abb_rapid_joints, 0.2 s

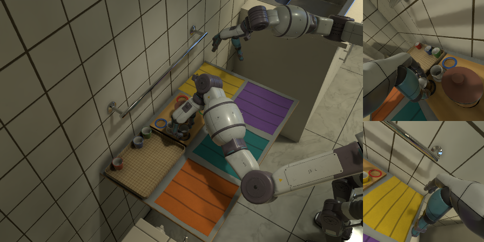R joints 85 37 -52 99 -141 84 -134, 833 -160 166, 0 0 -100, 100 0 0, 119, tips 21 -14 152, 30 130 154, 6 130 155. L joints 75 32 -45 91 16 -113 92, 815 285 71, -1 0 -100, -42 -91 0, 35, tips 21 -28 153, 30 -83 155, 5 -84 154. Torso joints 445. Base. Camera 310 1066 1278, 35 -52 -78, -85 -52 -2
T_ROB_R: MoveAbsJ [84.8,37.5,-52.3,99.4,-140.5,84.0,-133.7], vmax, fine, tool0;
T_ROB_R: g_MoveTo 119.0;
T_ROB_R: Set_thumb [21.3,-13.6,151.9];
T_ROB_R: Set_index [29.9,129.6,153.6];
T_ROB_R: Set_middle [5.7,130.2,154.5];
T_ROB_L: MoveAbsJ [75.1,31.7,-45.3,91.1,15.6,-113.0,91.5], vmax, fine, tool0;
T_ROB_L: g_MoveTo 35.2;
T_ROB_L: Set_thumb [21.4,-28.0,153.1];
T_ROB_L: Set_index [29.6,-83.5,154.8];
T_ROB_L: Set_middle [5.5,-83.7,154.1];
Set_torso [444.8];
Set_base [0.0,0.0,0.0];

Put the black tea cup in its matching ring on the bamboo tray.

T_ROB_L: MoveAbsJ [75.0,31.5,-45.3,90.9,15.4,-112.9,91.6], vmax, fine, tool0;
T_ROB_L: g_MoveTo 20.5;
T_ROB_L: Set_thumb [22.8,-37.7,151.5];
T_ROB_L: Set_index [29.2,-76.5,153.2];
T_ROB_L: Set_middle [5.7,-81.9,153.0];
Set_base [0.0,0.2,0.0];
